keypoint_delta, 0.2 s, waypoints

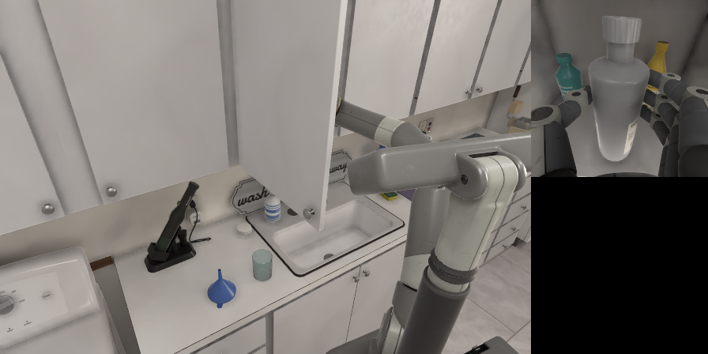R 66 422 1254, -55 15 82, 83 0 56, 65, tips 0 -47 176, 30 41 178, 0 41 178, -30 42 178. Camera 1096, 0 52 85, 100 1 0

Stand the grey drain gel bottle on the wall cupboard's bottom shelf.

R483517522514498511491498493t500526494i500487498m500486498r500485498
